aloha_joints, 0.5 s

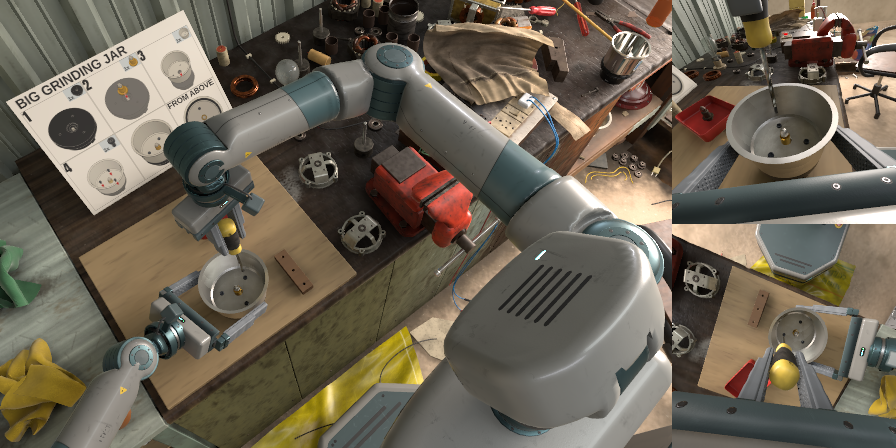R joints 87 10 -80 97 -92 99 78, 555 48 231, 0 0 -100, -15 99 0, 34. L joints 54 53 -83 110 -71 26 -55, 540 81 72, 15 -86 -50, -99 -17 0, 128. Torso joints 700. Base. Camera 109 201 1080, 35 -33 -88, -68 -73 0
[0.950, 0.925, -1.447, 1.912, -1.240, 0.460, -0.957, 1.00, 1.515, 0.176, -1.399, 1.693, -1.609, 1.736, 1.362, 0.26, 0.700, 0.000, 0.000, 0.000]

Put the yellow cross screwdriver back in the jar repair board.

[0.978, 1.112, -1.348, 2.000, -1.071, 0.586, -1.049, 1.00, 1.604, 0.184, -1.377, 1.680, -1.508, 1.719, 0.314, 0.00, 0.699, 0.000, 0.000, 0.000]
